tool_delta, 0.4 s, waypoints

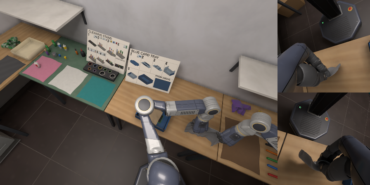R 539 753 156, 24 90 36, -62 42 -66, 0, tips 15 46 121, 22 55 125, 4 54 125, -13 50 122, -27 52 109. L 365 761 234, 13 89 44, 1 -44 90, 0, tips 8 -43 124, 18 -44 123, 3 -55 128, -13 -47 122, -28 -49 110. Base. Camera 1004, 4 86 50, 100 -5 0

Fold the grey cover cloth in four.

R512527489498499497500t502512495i498491496m500496499r500500500l500501500 L509474479505507510500t510477491i501508496m501512494r500500500 B500500500
